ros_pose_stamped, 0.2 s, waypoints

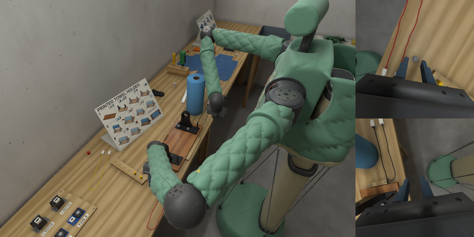R 393 -49 123, 0 -38 -93, -100 0 0, 29. L 538 506 59, -8 33 -94, 97 23 0, 32. Base. Camera 146 1041 1098, 32 -67 -67, -90 -43 -1
right_pose: {position: {x: 0.3925, y: -0.0487, z: 0.1231}, orientation: {x: 0.695, y: -0.693, z: 0.136, w: 0.135}}
right_gripper: {position: 0.0285}
left_pose: {position: {x: 0.5381, y: 0.5060, z: 0.0585}, orientation: {x: -0.609, y: -0.774, z: -0.105, w: 0.134}}
left_gripper: {position: 0.0318}
base: {forward: 0.0000, left: 0.0000, turn_left: 0.000}

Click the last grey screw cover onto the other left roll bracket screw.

right_pose: {position: {x: 0.3920, y: -0.0479, z: 0.1235}, orientation: {x: 0.695, y: -0.693, z: 0.135, w: 0.136}}
left_pose: {position: {x: 0.5395, y: 0.5135, z: 0.0548}, orientation: {x: -0.610, y: -0.774, z: -0.107, w: 0.133}}
base: {forward: 0.0000, left: 0.0001, turn_left: 0.001}
